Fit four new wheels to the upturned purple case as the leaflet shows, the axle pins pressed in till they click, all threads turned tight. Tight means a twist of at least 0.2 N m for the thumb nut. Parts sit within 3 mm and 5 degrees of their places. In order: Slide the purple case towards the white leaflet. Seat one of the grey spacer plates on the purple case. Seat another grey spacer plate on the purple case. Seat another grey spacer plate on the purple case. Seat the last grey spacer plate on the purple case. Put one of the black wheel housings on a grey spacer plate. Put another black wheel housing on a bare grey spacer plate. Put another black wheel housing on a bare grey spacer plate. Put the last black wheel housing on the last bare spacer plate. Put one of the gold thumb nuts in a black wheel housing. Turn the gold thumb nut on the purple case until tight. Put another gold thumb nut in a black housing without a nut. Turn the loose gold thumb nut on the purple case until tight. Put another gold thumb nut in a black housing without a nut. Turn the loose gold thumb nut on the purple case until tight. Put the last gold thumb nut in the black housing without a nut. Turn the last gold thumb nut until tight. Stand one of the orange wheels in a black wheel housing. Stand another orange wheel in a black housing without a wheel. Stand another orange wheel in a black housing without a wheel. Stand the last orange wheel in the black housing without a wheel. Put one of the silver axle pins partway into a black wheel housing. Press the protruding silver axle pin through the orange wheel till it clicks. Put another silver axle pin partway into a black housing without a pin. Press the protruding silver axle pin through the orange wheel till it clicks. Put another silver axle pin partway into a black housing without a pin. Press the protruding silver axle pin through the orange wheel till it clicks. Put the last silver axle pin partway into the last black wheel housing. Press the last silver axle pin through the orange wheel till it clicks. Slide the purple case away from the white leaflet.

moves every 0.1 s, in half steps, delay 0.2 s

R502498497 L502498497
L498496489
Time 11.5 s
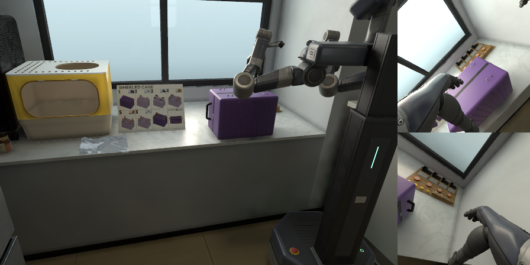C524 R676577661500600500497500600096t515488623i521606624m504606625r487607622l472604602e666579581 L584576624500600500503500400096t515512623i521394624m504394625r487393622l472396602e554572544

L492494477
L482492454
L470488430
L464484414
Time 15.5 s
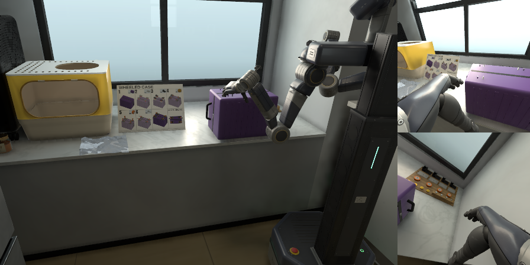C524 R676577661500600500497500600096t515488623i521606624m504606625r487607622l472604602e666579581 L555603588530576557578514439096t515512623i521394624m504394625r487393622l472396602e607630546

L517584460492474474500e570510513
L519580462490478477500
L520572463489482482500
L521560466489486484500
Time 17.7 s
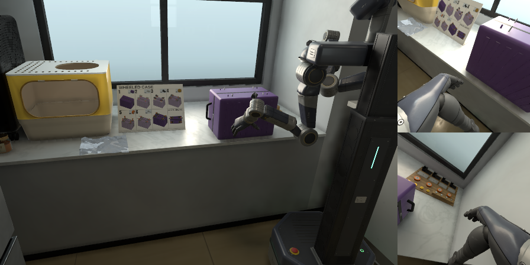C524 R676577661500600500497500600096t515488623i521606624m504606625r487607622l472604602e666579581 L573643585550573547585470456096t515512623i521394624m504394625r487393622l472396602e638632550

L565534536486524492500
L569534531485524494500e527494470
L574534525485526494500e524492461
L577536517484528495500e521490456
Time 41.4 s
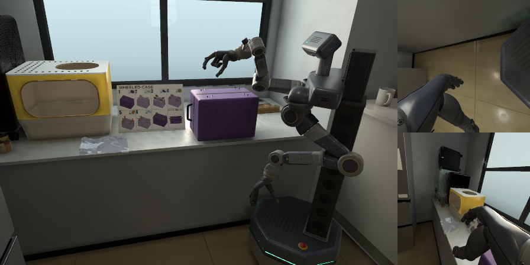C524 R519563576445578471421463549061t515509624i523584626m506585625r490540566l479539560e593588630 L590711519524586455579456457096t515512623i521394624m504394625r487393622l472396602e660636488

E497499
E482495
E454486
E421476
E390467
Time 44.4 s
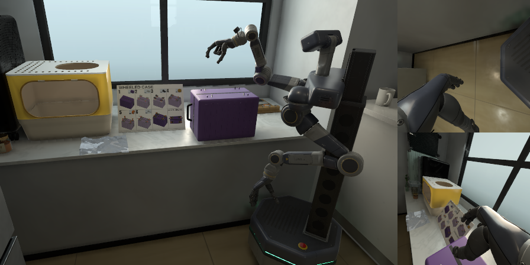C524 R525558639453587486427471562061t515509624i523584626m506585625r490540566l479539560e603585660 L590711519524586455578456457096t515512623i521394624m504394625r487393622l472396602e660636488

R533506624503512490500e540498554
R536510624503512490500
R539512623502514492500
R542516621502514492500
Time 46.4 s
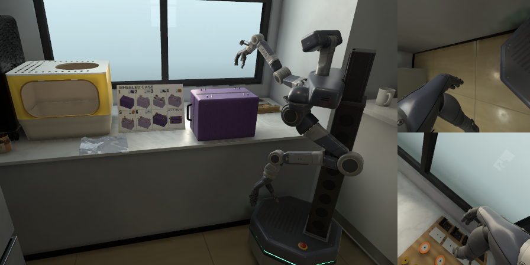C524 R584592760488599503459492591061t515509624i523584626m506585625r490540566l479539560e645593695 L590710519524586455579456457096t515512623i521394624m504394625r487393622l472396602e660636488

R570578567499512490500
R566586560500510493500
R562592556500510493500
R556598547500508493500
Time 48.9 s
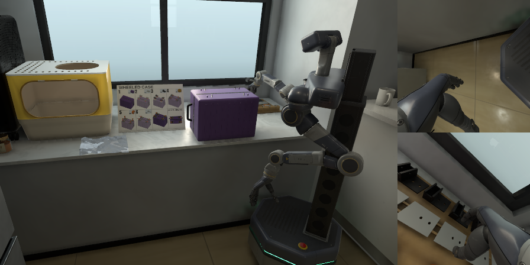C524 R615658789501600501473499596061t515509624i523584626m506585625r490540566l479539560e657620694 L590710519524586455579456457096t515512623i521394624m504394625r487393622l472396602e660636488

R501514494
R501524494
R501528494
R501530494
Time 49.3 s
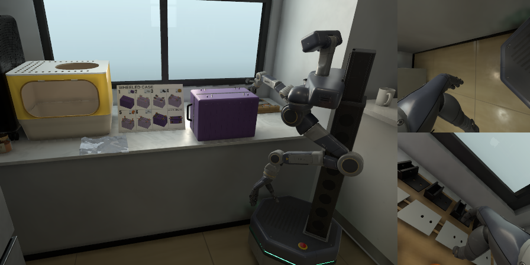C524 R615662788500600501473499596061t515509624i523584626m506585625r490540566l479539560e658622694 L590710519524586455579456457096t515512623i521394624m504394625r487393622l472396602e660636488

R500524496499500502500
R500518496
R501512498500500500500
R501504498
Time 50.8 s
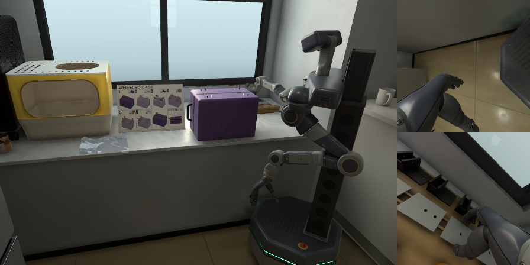C524 R615668787500600500473500596050t515514625i523579626m506579625r490540566l479539560e658625693 L590710519524586455579456457096t515512623i521394624m504394625r487393622l472396602e660636488

Rt501509499i500497499m500495499r500500498l500501498
Rt501514499i500496499m500493499r500500497l500500497
Rt501512498i500494499m500493499r500500497l501500497
Rr500500497l501500497
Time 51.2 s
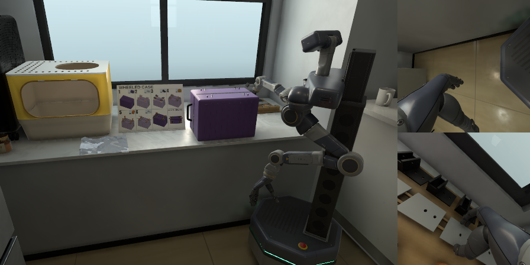C524 R615668787500600500473500596044t515517624i523576625m506577625r490540565l479539559e658625693 L590710519524586455579456457096t515512623i521394624m504394625r487393622l472396602e660636488

Rr500500497
R501498498t501511499r500500497l500500498
Rr500500497l500500498
hold
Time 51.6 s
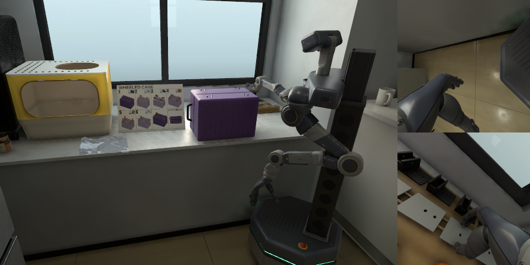C524 R615668788500600501473500596043t515517624i524574625m506577625r490540561l479539555e658625693 L590710519524586455579456457096t515512623i521394624m504394625r487393622l472396602e660636488

R501496498r500501497l500501498
hold
R501494498
R501492498r500501499l500501499
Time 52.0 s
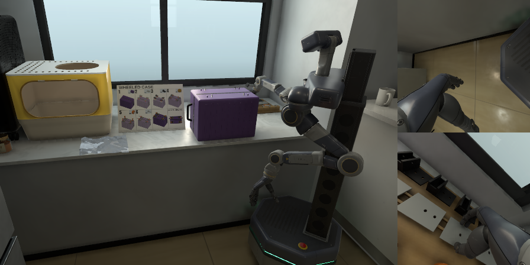C524 R615668787500600500473500596043t515518625i524574625m506577625r490541558l479540553e658625693 L590710519524586455579456457096t515512623i521394624m504394625r487393622l472396602e660636488

R501490498
R499482497
R499470497r499501499l500501499
R501464498
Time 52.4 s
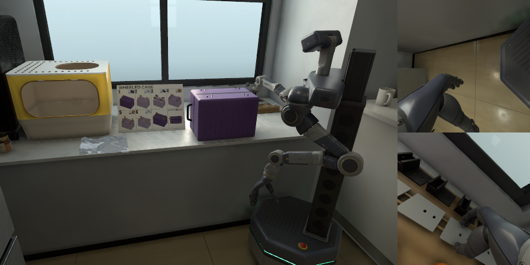C524 R615667788500600500473500596043t515518625i524574625m506577626r490542557l478541552e658625693 L590710519524586455579456457096t515512623i521394624m504394625r487393622l472396602e660636488

R501466498
R501474498
hold
hold
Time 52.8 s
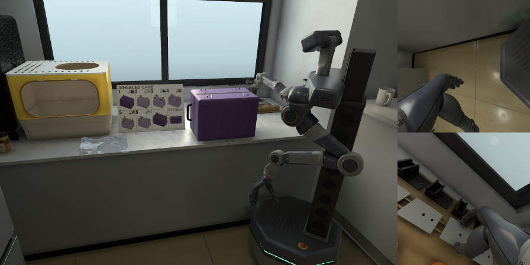C524 R615660788500600501473500596043t515518625i524574625m506577626r490542556l478542551e658622694 L590710519524586455579456457096t515512623i521394624m504394625r487393622l472396602e660636488

hold
hold
hold
R499490497e502490501 L501494498e500494500
R499480497e502478501 L501482498e500482500
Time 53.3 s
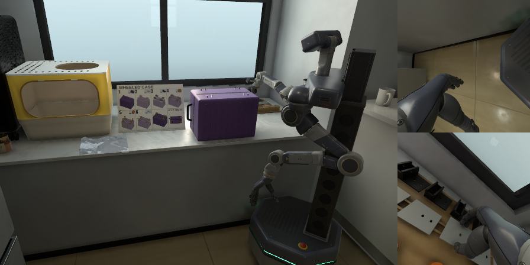C524 R615660788500600500473500596043t515518625i524574625m506577626r490542556l478542551e658622694 L590710519524586455579456457096t515512623i521394624m504394625r487393622l472396602e660636488

R501466498e500466500 L501470498e500470500
R501458498e500460500 L501460498e500462500
R501448498e499456502 L499452497e500458500
R502448497e499456502 L499452497e500458500
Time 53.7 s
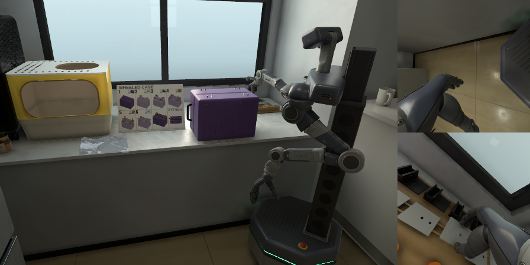C524 R615652788500600500473500596043t515518625i524574625m506577626r490542556l478542551e658616694 L590703519524586455579456457096t515512623i521394624m504394625r487393622l472396602e660630488

R499450497e499456502 L501454498e500458500
R501458498e498458499 L501460498e500460500
R501456498e497456501 L501458498e498460499
R499458497e500458500 L500460500e498460499
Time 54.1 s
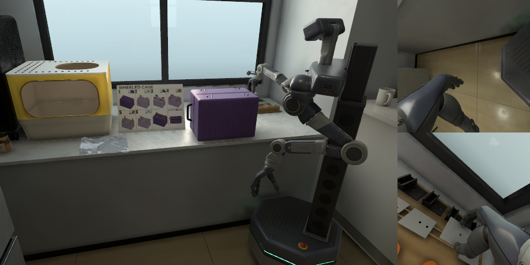C524 R615642788500600500473500596043t515518625i524574625m506577626r490542556l478542551e658606694 L590693519524586455579456457096t515512623i521394624m504394625r487393622l472396602e660621488

R499454497e500456500 L501458498e500460500
R501456498e500460500 L501460498e500460500
R502456497e498460499 L501462498e500462500
R502456497e498458499 L501460498e500460500
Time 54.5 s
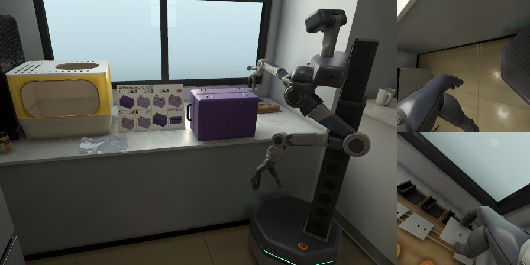C524 R615634788500600500473500596043t515518625i524574625m506577626r490542556l478542551e658597694 L590685519524586455579456457096t515512623i521394624m504394625r487393622l472396602e660612488

R499456497e500456500 L499458497e500460500
R499458497e500458500 L499460497e500460500
R501458498e498458499 L501460498e500460500
R501458498e498458499 L501462498e500460500
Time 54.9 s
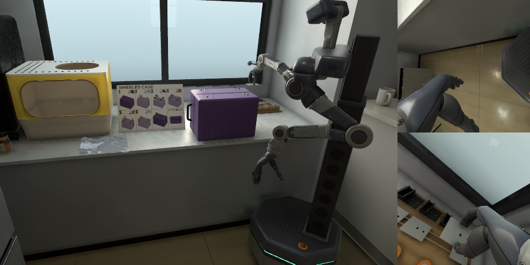C524 R615625788500600500473500596043t515518625i524574625m506577626r490542556l478542551e658588694 L590676519524586455579456457096t515512623i521394624m504394625r487393622l472396602e660603488

R501466498e498462499 L501468498e499462502
R500478496e498474499 L501480498e497474501
R500490496
hold
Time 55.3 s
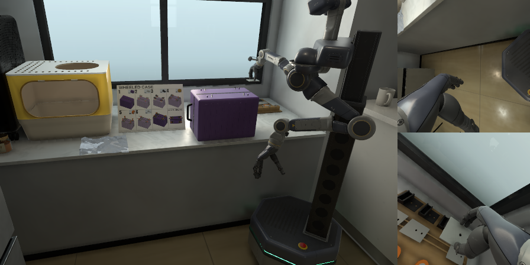C524 R615619788500600500473500596043t515518625i524574625m506577626r490542556l478542551e658581694 L590669519524586455579456457096t515512623i521394624m504394625r487393622l472396602e660595488

hold
hold
hold
R492482490
R479468481
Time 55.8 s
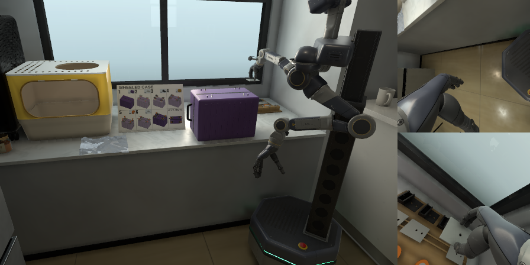C524 R615618788500600500473500596043t515518625i524574625m506577626r490542556l478542551e658581694 L590669519524586455579456457096t515512623i521394624m504394625r487393622l472396602e660595488

R456452465
R436446448
R420450434
R414460426500502500500
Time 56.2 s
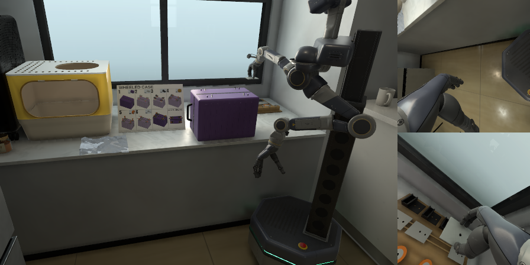C524 R608611782500600501473499596043t515518625i524574625m506577626r490542556l478542551e656581694 L590669519524586455579456457096t515512623i521394624m504394625r487393622l472396602e660595488

R413468420
R415472419e466500491
R416476415e464498490
R416478411e456498488
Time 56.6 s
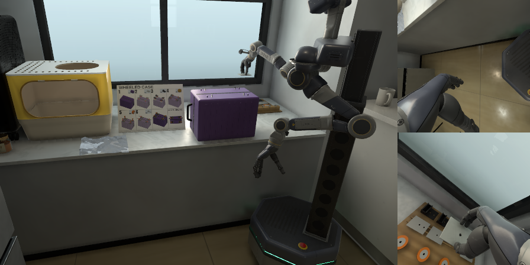C524 R587603764500600501474499597043t515518625i524574625m506577626r490542556l478542551e649583691 L590669519524586455579456457096t515512623i521394624m504394625r487393622l472396602e660594488

R418482407e454500484
R421482406e450498482
R423484403500502500500e448498478
R424486401e446492477
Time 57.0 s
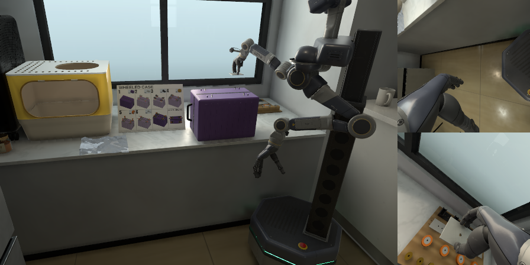C524 R571599747500600501474499597043t515518625i524574625m506577626r490542556l478542551e640583688 L590669519524586455579456457096t515512623i521394624m504394625r487393622l472396602e660594488

R427488396
R431488394
R434490391
R437490391
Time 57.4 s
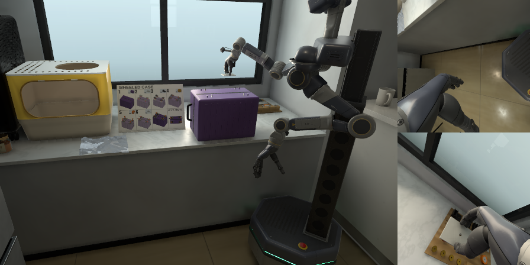C524 R554597725500600501475499597043t515518625i524574625m506577626r490542556l478542551e628582682 L590669519524586455579456457096t515512623i521394624m504394625r487393622l472396602e660594488

R440490390e445486460
R444492387e446482458
R446492387500502500500
R452494385
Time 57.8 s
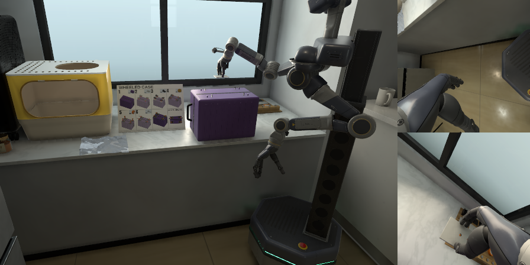C524 R539595698500600501475499597043t515518625i524574625m506577626r490542556l478542551e616580673 L590669519524586455579456457096t515512623i521394624m504394625r487393622l472396602e660594488

R455494385
R459496385
R462496384
R466496385e462478435
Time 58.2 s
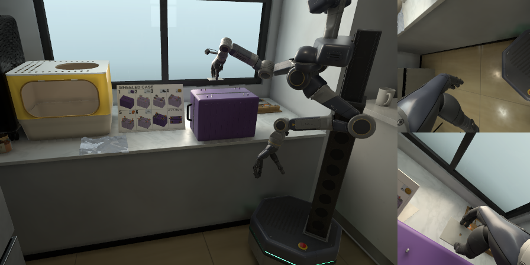C524 R529594676500600501476499597043t515518625i524574625m506577626r490542556l478542551e605577660 L590669519524586455579456457096t515512623i521394624m504394625r487393622l472396602e660594488

R471498385
R474500387
R476500388
R478502392500502500500
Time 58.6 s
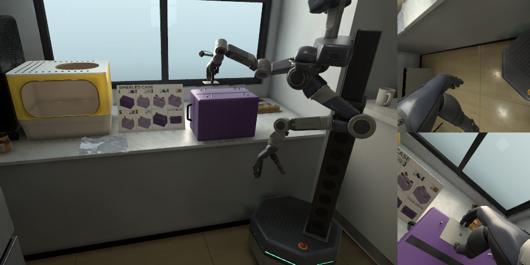C524 R521594648500600501476499597043t515518625i524574625m506577626r490542556l478542551e597572645 L590669519524586455579456457096t515512623i521394624m504394625r487393622l472396602e660594488

R483508406
R491516429
R497522461
R501524487
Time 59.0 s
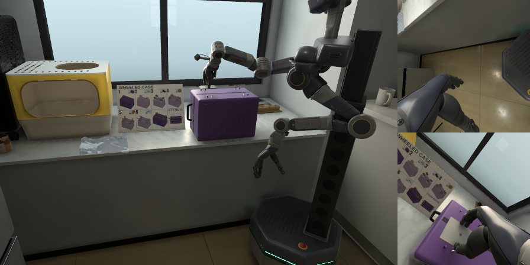C524 R517596629500600502477498597043t515518625i524574625m506577626r490542556l478542551e593569629 L590669519524586455578456457096t515512623i521394624m504394625r487393622l472396602e660594488

R501518498
R502508501
R503502499
R504500500
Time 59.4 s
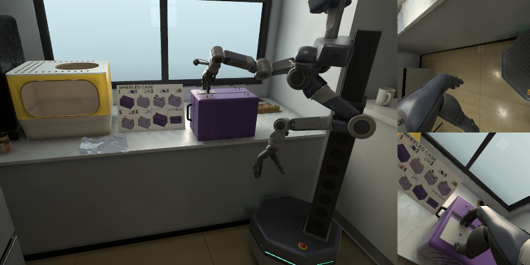C524 R516600626500600502477499597043t515518625i524574625m506577626r490542556l478542551e593570627 L590669519524586455578456457096t515512623i521394624m504394625r487393622l472396602e660594488

hold
hold
hold
hold
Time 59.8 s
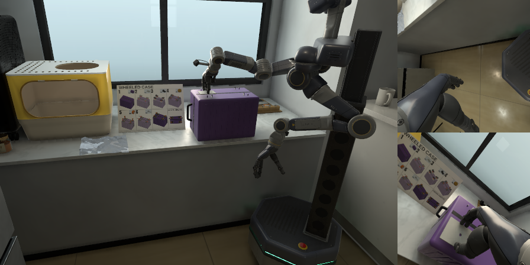C524 R517601626500600501477499597043t515518625i524574625m506577626r490542556l478542551e593571627 L590669519524586455579456457096t515512623i521394624m504394625r487393622l472396602e660594488

hold
R503498502
R505500503
hold
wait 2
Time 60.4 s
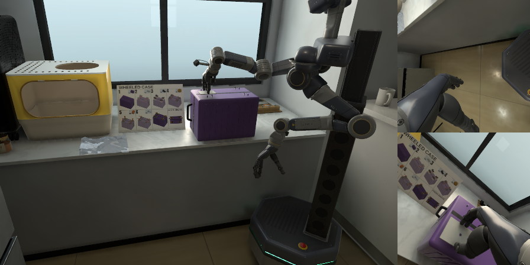C524 R517601626500600501477499597043t515518625i524574625m506577626r490542556l478542551e593571628 L590669519524586455579456457096t515512623i521394624m504394625r487393622l472396602e660594488

R503498499
R505500499
R505502499
R505504499
hold
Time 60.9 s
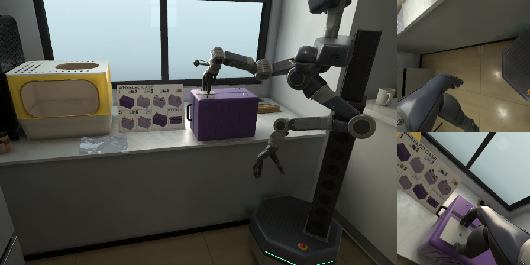C524 R517601626500600502477499597043t515518625i524574625m506577626r490542556l478542551e593572628 L590669519524586455579456457096t515512623i521394624m504394625r487393622l472396602e660594488

hold
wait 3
R502500501497500501500
R502504501
R503504502
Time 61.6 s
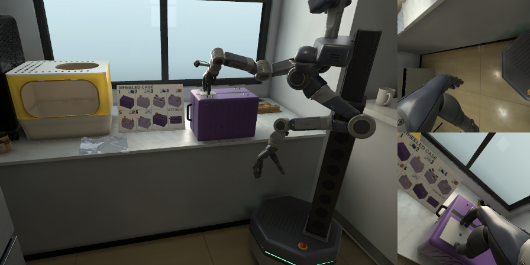C524 R517602625500600501477499597043t515518625i524574625m506577626r490542556l478542551e593572628 L590669519524586455579456457096t515512623i521394624m504394625r487393622l472396602e660594488

R503502502
R503502502
R503502499
R503502499
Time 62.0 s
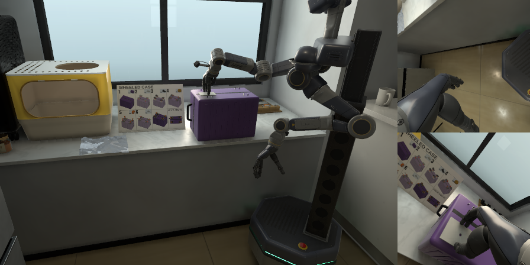C524 R517603626500600500477500597043t515518625i524574625m506577626r490542556l478542551e594573628 L590669519524586455579456457096t515512623i521394624m504394625r487393622l472396602e660594488

R503502499
R503502502
hold
R503500502
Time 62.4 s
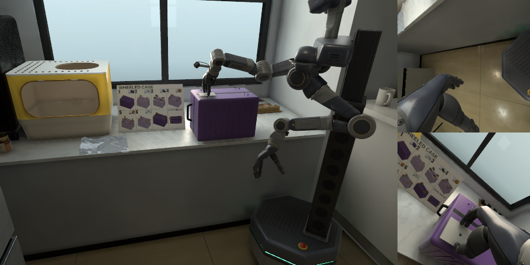C524 R517604625500600500477500597043t515518625i524574625m506577626r490542556l478542551e594573628 L590669519524586455579456457096t515512623i521394624m504394625r487393622l472396602e660594488

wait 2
R503498499
hold
R503502499
R502508501
R503512502
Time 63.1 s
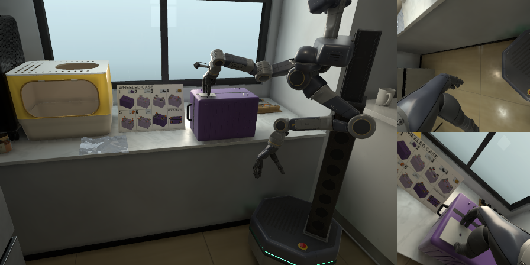C524 R517604625500600500477500597043t515518625i524574625m506577626r490542556l478542551e594573628 L590669519524586455579456457096t515512623i521394624m504394625r487393622l472396602e660594488

R504512500
R504508500
R502504501
R502502501
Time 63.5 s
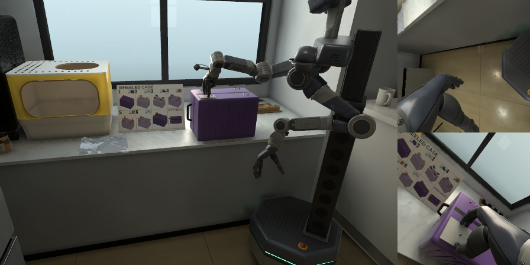C524 R517607625500600500477500597043t515518625i524574625m506577626r490542556l478542551e594575629 L590669519524586455579456457096t515512623i521394624m504394625r487393622l472396602e660594488

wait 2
Rt501509499i500497500m500495499r500501501l500500501
Rt500502499i500503500m500500499r500500503l501498502
Rt500494500i500508500m500506500r500498508l501497507
Rt500491500i500510500m500508500r500499506l501498507
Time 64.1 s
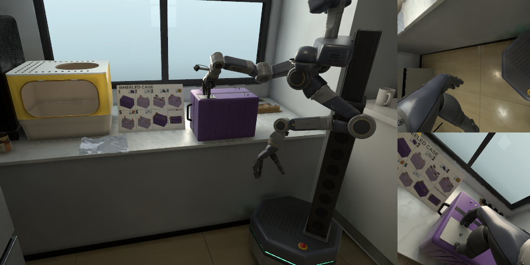C524 R517607625500600500477500597043t515518624i524575625m507577626r490543557l478541552e594575628 L590669519524586455579456457096t515512623i521394624m504394625r487393622l472396602e660594488

R504494500t500491500r500499503
R504490500r500500502l500500502
R502478501r500500502l500500502
R503468502r500500502
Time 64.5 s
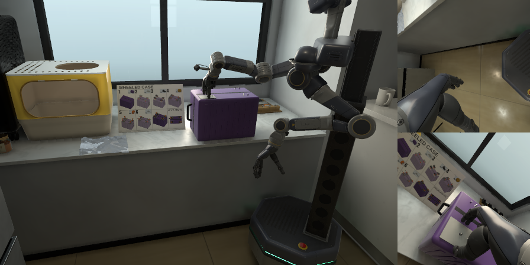C524 R517606625500600500477500597061t515509624i524585625m507585626r490541564l478539559e594575628 L590669519524586455579456457096t515512623i521394624m504394625r487393622l472396602e660594488

R505458508
R508456518r500499501
R516468544e502492540
R524482570
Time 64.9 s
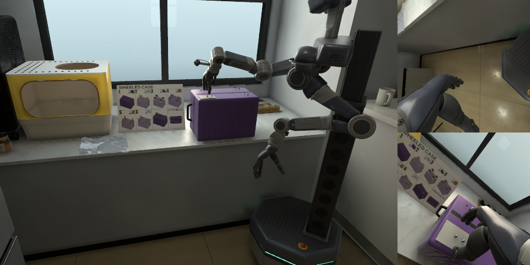C524 R518598627500600500477500597061t515509624i524585625m507585626r490541565l478539560e593571630 L590669519524586455579456457096t515512623i521394624m504394625r487393622l472396602e660594488

R533496594
R539500607
R544502614
R548502615
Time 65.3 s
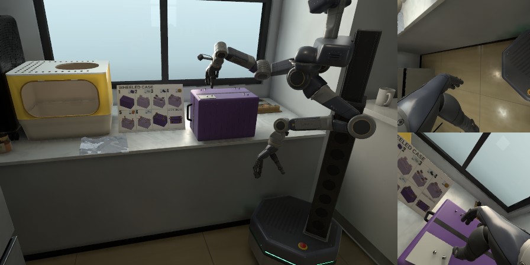C524 R524596646500600500477500597061t515509624i524585625m507585626r490540566l478539560e598576646 L590669519524586455579456457096t515512623i521394624m504394625r487393622l472396602e660594488

R550504616e548524580
R553504615e553520576
R555504614501498498500e555520568
R556502610e558518562
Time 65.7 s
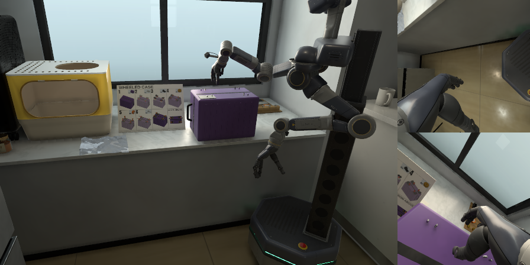C524 R534597671500600500477500597061t515509624i524585625m507585626r490540566l478539560e608582663 L590669519524586455579456457096t515512623i521394624m504394625r487393622l472396602e660594488

R558502606
R561502606
R563504605
R566504604
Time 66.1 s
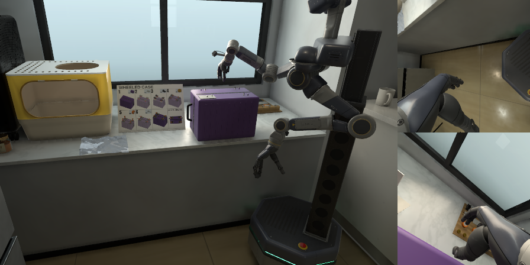C524 R547598695501600500476500597061t515509624i524585625m507585626r490540566l478539560e621586675 L590669519524586455579456457096t515512623i521394624m504394625r487393622l472396602e660594488

R569504604
R571502603500498500500e565506536
R575502600e564502533
R576502599e561502527
